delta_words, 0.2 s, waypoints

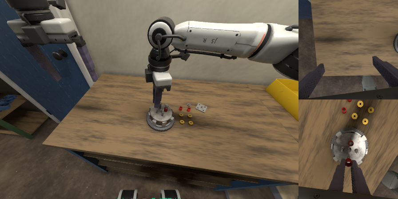R 31 322 294, 0 100 0, 17 0 -99, 16. L -270 204 312, 0 100 0, 100 0 0, 128. Base. Head 0 46. Camera 456, 0 72 70, 100 0 0

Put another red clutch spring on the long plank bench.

R right 110 near 20 tipaway 0 close 16 L right 0 B500500500 E500499
